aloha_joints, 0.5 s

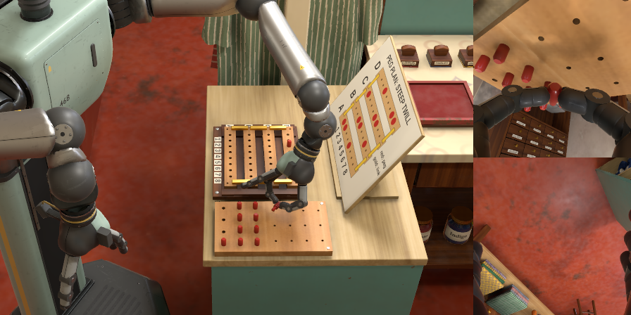R joints 158 60 -144 119 -85 30 45, 421 -383 282, 0 0 -100, 0 100 0, 126, tips 0 -75 145, 23 74 147, 0 74 147, -23 74 147. L joints 97 28 -123 74 -50 41 -49, 576 133 46, -23 -43 -87, 96 -24 -14, 6, tips 0 14 129, 23 -92 138, 0 -10 131, -23 -91 138. Torso joints 776. Base. Camera 1007 -999 1300, -32 67 -67, 90 44 1
[1.685, 0.492, -2.143, 1.286, -0.881, 0.715, -0.856, 0.05, 0.000, 0.014, 0.129, 0.023, -0.092, 0.138, 0.000, -0.010, 0.131, -0.023, -0.091, 0.138, 2.756, 1.041, -2.510, 2.074, -1.480, 0.516, 0.791, 1.00, 0.000, -0.075, 0.145, 0.023, 0.074, 0.147, 0.000, 0.074, 0.147, -0.023, 0.074, 0.147, 0.776, 0.000, 0.000, 0.000]

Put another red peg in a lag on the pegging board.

[1.747, 0.533, -2.129, 1.387, -0.929, 0.650, -0.801, 0.00, 0.000, 0.011, 0.128, 0.023, -0.091, 0.137, 0.000, -0.005, 0.128, -0.023, -0.093, 0.137, 2.757, 1.041, -2.510, 2.076, -1.481, 0.516, 0.792, 1.00, 0.000, -0.075, 0.145, 0.023, 0.074, 0.147, 0.000, 0.074, 0.147, -0.023, 0.074, 0.147, 0.776, 0.000, 0.000, 0.000]
